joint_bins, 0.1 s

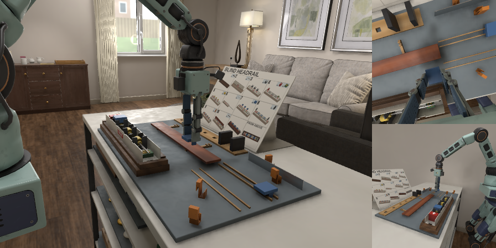R joints -40 41 -40 98 32 52 -2, 539 99 115, 1 -1 -100, -18 -98 1, 39. Torso joints 394. Base. Camera 41 -501 371, 60 75 -28, 79 -62 2

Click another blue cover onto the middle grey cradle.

117 127 128 129 127 129 140 55 128 128 128 128
